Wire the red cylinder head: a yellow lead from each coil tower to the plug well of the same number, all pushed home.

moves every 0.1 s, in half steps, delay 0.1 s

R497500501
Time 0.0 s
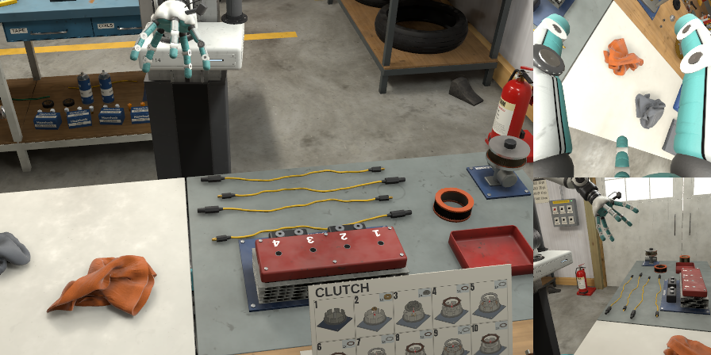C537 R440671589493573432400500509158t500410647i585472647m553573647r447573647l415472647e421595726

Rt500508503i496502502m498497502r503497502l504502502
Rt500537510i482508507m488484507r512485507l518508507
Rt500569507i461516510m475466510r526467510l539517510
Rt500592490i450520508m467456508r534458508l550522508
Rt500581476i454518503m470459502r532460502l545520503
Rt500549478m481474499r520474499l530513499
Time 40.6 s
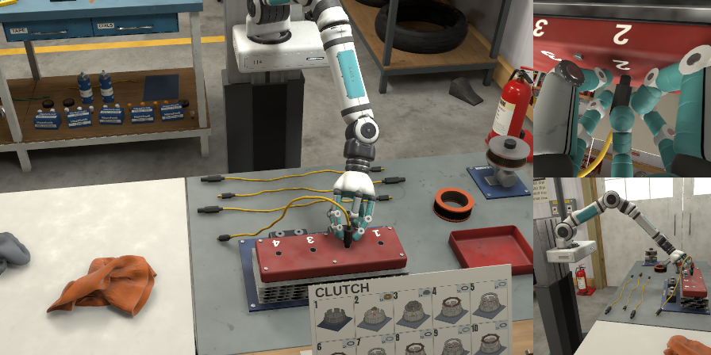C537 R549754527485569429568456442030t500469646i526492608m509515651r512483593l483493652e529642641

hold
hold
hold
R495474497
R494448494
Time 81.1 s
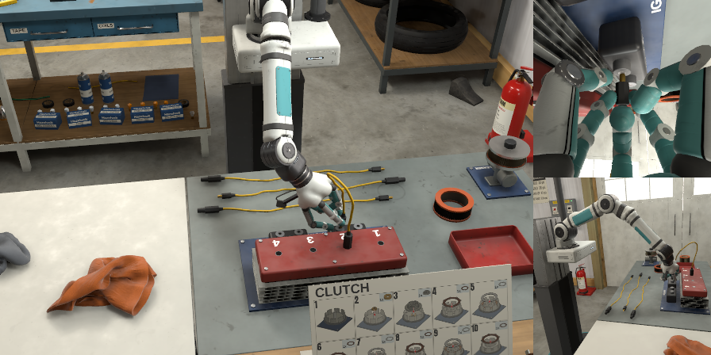C537 R545763552562578494569448550029t500469646i526492608m509513652r512483593l486496651e503647632

hold
R501500503
R499492502
R495488504
R491486503
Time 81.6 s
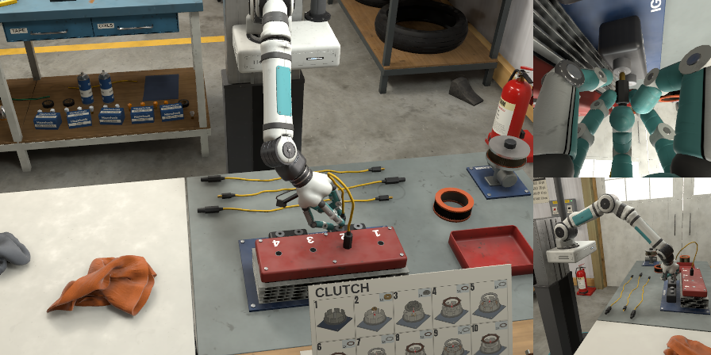C537 R545763552562578494569448550028t500469646i526492608m510511652r512483593l487495651e503647632

R491488503
hold
hold
hold
R499502502
R500506500
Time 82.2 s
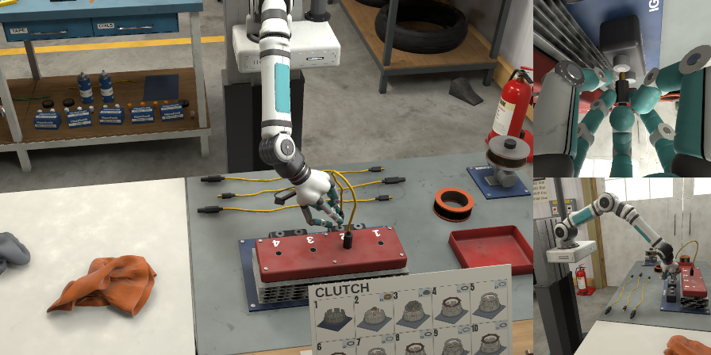C537 R544761552562578494569449550028t500469646i526492608m510511652r512483593l487494651e502645633

R502508501
R502508501
R502508501
R499506502
R496504502
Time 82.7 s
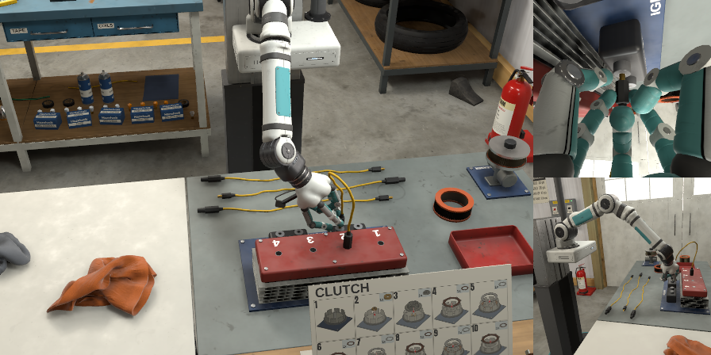C537 R544764552562578494569448550028t500469646i526492608m510511652r512483593l487495651e502647632

hold
hold
hold
hold
R499496502
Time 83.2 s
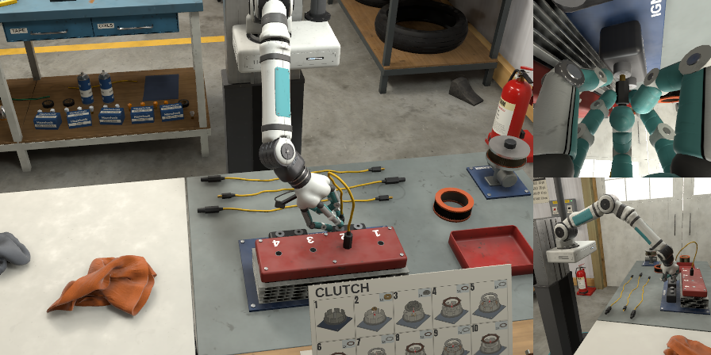C537 R544764552562578494569448550028t500469646i526492608m509512652r512483593l487495651e502648632

R499488502
R501484503
R499484504
R498490503
hold
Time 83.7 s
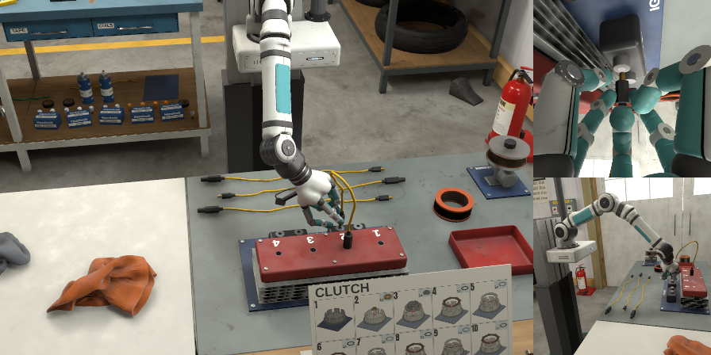C537 R544761552562578494570449550028t500469646i526492608m510511652r512483593l487494651e502646633

hold
R499498502
R500498500
R503504499
R504508501
R504508501
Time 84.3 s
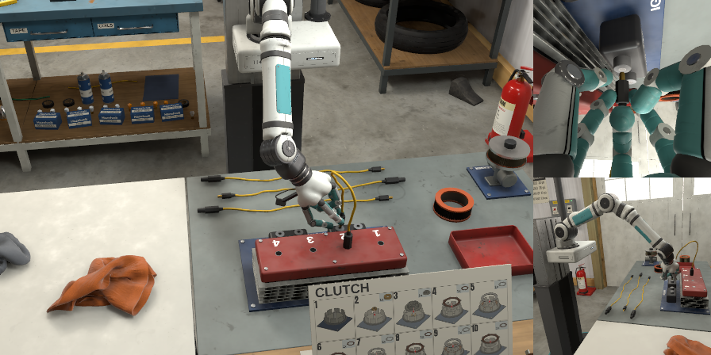C537 R545762552562578494569448550028t500469646i526492608m510511652r512483593l487494651e502646633

R503506502
R501508503
R498510503
hold
hold
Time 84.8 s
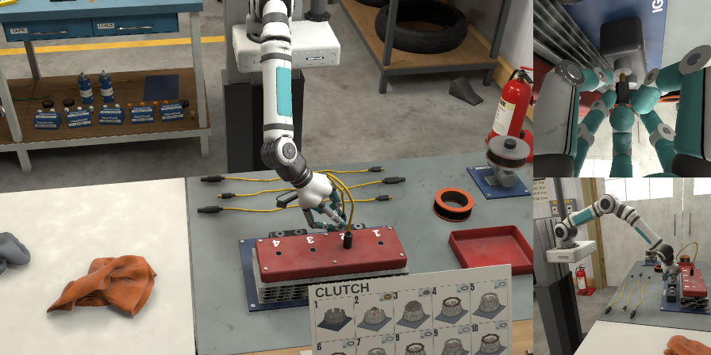C537 R545763552562578494569448550029t500469646i526492608m509513652r512483593l486496651e503648632

hold
R501506503
R501500503
R499492504
R492488504
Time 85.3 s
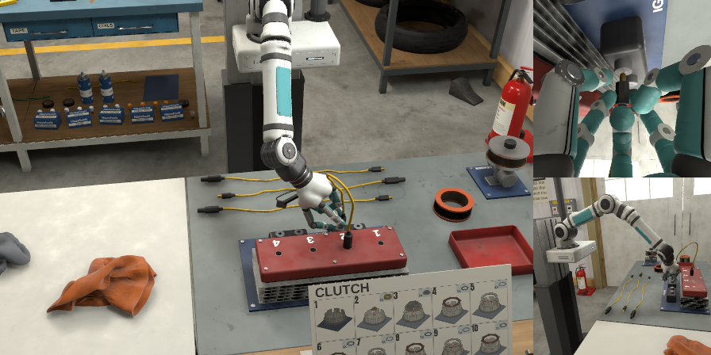C537 R545763552562578494569448550029t500469646i526492608m509512652r512483593l487495651e503648632

R485486504
R486488503
R493494503
hold
hold
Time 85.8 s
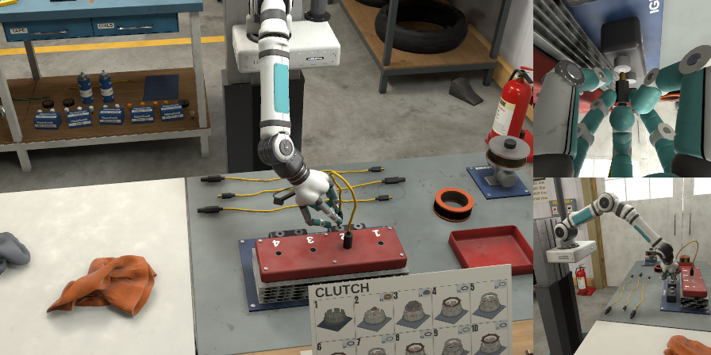C537 R543761552562578494569449550028t500469646i526492608m510511652r512483593l487494651e502646633

Rm500502499l503503497
Rm498501498l501503497
Rm498500498
Rm497497498l500502499
Rm498497498
Rl501502499
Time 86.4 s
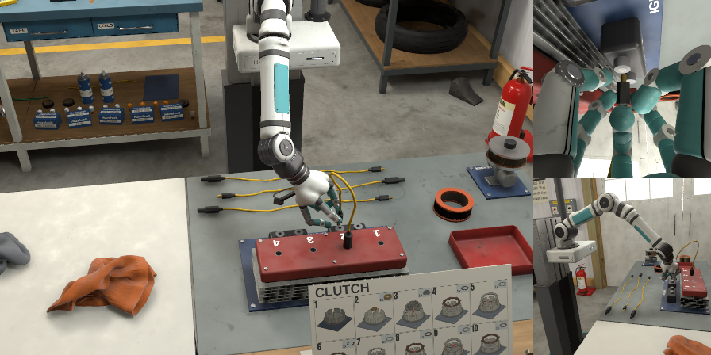C537 R543761552562578494569449550030t500469646i526492608m510514651r512483593l486495650e502646633

Rl501502498
hold
hold
R503504502494500501500
R508510503489500502500
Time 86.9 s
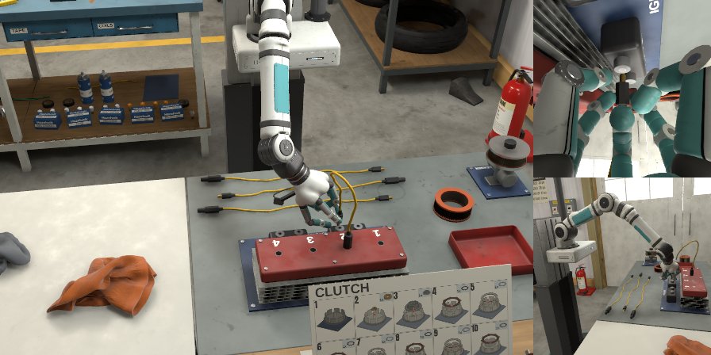C537 R543761552562578494569449550030t500469646i526492608m510514651r512483593l485495649e502646633

R508510503
R505508503496500502500
R501508503
R498506503
R496504502
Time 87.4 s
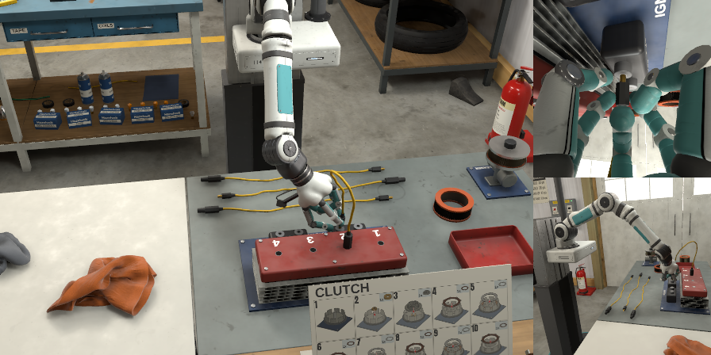C537 R545764552561579490570453553030t500469646i526492608m510514651r512483593l486495649e503645633

hold
hold
hold
R499504502
R496508502
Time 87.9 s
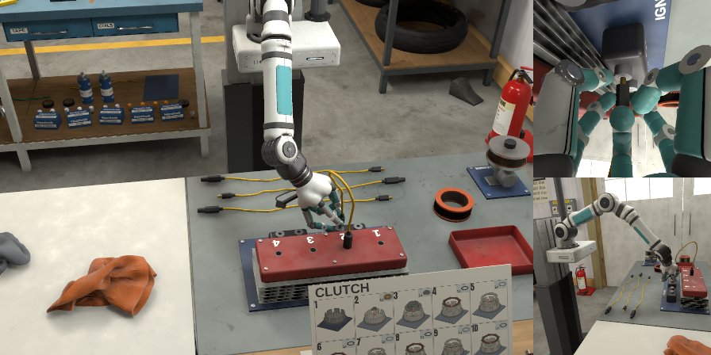C537 R545765552561579490570453553030t500469646i526492608m510514651r512483593l485496649e503646633

R496510502
R498508503
R499506504
hold
hold
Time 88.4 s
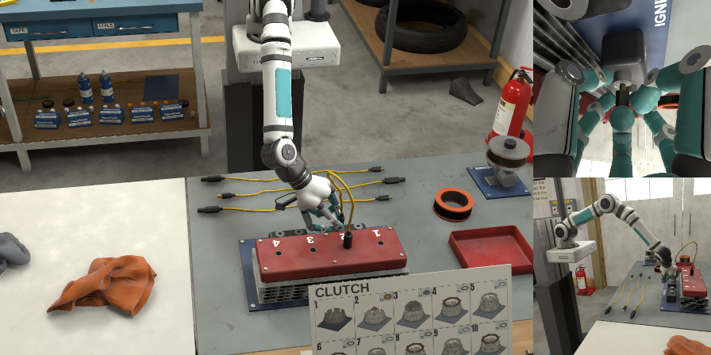C537 R544767552561579490570453553030t500469646i526492608m509514651r512483593l484496649e503647632

R499500502
Rm502503500l494498500
Rm505507500l490496500
Rm507509500l490496500
Rm504505499l493497499
Rm501501498l499499499
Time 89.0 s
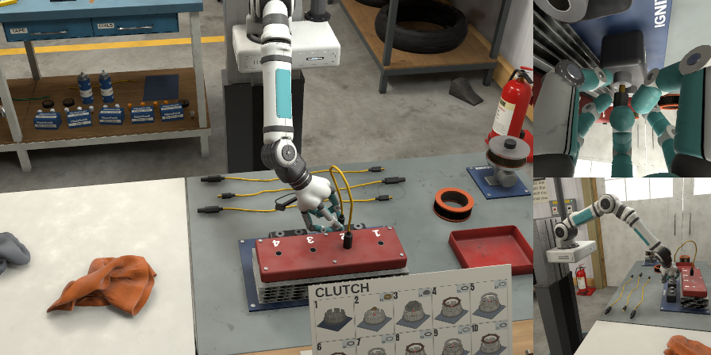C537 R544767552561579490570453553033t500469646i526492608m513519650r512483593l478493649e503647632

Rm499499497
Rl502500499
Rm500500498
hold
hold
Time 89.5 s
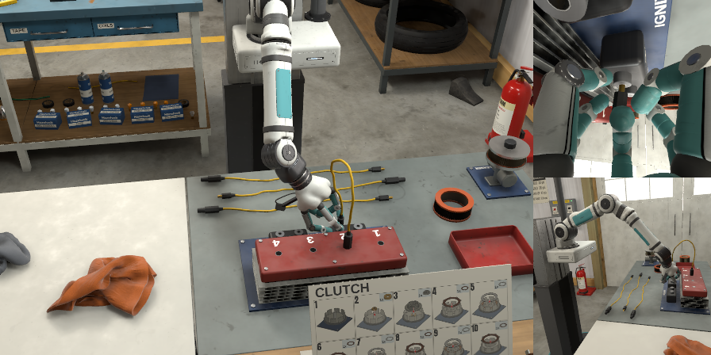C537 R544767552561579490570453553034t500469646i526492608m514519647r512483593l477492647e503647632

hold
hold
hold
hold
hold
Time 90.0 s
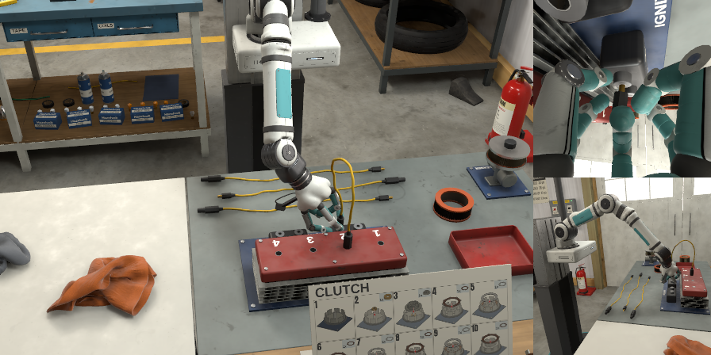C537 R544767552561579490570453553034t500469646i526492608m514520647r512483593l477492647e503647632

hold
hold
R504478498503500495500
R509462494506500492500
R506470494504500493500
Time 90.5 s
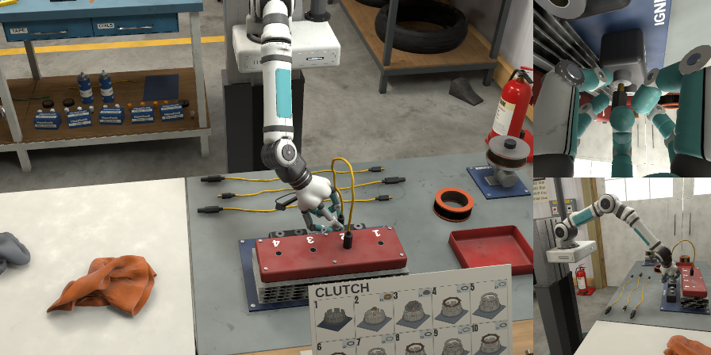C537 R545766552562578491570451552034t500469646i526492608m514520647r512483593l477492647e503647632

hold
hold
hold
hold
hold
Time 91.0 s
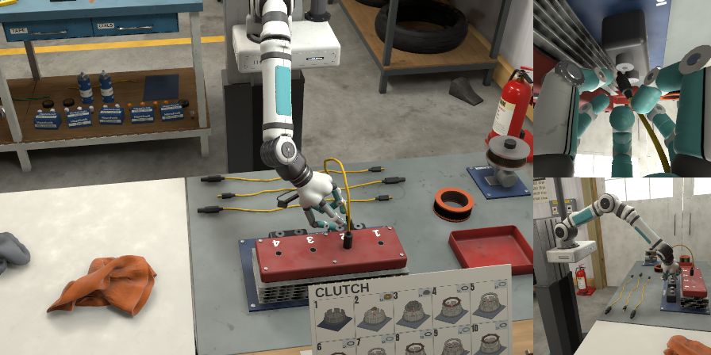C537 R546762551564577492568448551035t500469646i526492608m514520647r512483593l477492647e502647633

R499498509
R498500513
R498500511
hold
R499498502
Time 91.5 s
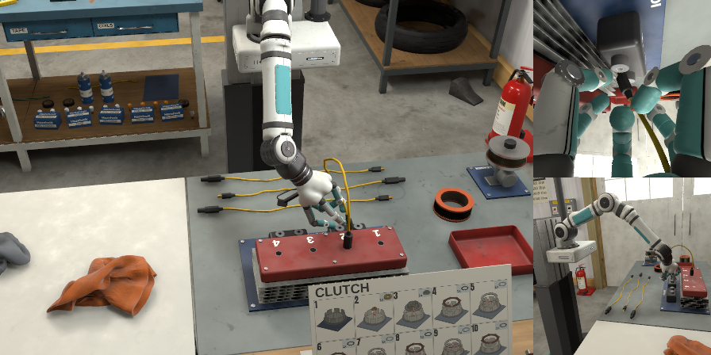C537 R546763553564577492568448551035t500469646i526492608m514520647r512483593l477492647e502646633

hold
R499498504
R501500510
R502504516
R501502513
hold
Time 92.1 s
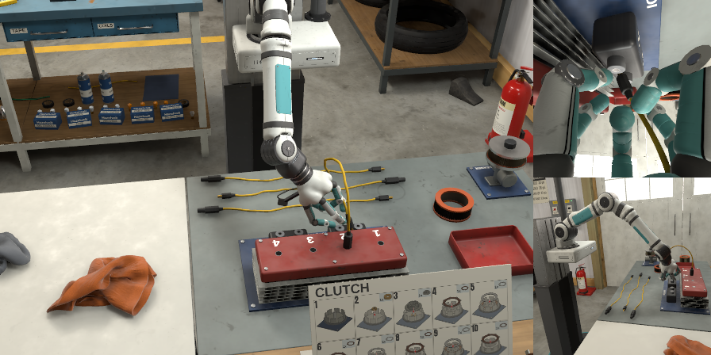C537 R546763554564577492568448551035t500469646i526492608m514520647r512483593l477492647e503645633

hold
hold
Rm494491500l510504500
hold
Rm494491500l510504500
Rm492489497l513504496
